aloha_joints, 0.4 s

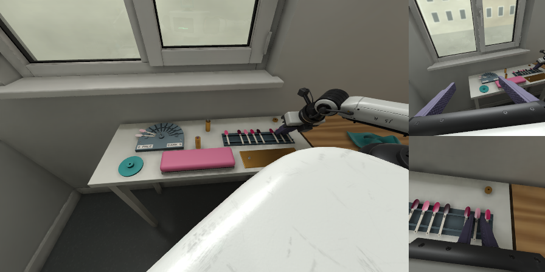R joints 87 127 -101 119 -112 54 36, 263 -631 30, 37 -28 -89, -60 -80 0, 20. L joints 25 52 48 144 -71 94 17, 327 237 367, 70 -64 -33, -67 -74 2, 128. Torso joints 278. Base. Head -40 45. Camera 133 -52 470, 55 -45 -71, -64 -77 0
[0.435, 0.907, 0.840, 2.510, -1.235, 1.640, 0.291, 1.00, 1.522, 2.210, -1.770, 2.074, -1.947, 0.942, 0.630, 0.16, 0.278, 0.000, 0.000, 0.000, -0.691, 0.783]

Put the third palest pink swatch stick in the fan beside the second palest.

[0.435, 0.907, 0.840, 2.510, -1.235, 1.640, 0.291, 1.00, 1.522, 2.210, -1.769, 2.074, -1.946, 0.943, 0.630, 0.00, 0.278, 0.000, 0.000, 0.000, -0.689, 0.782]
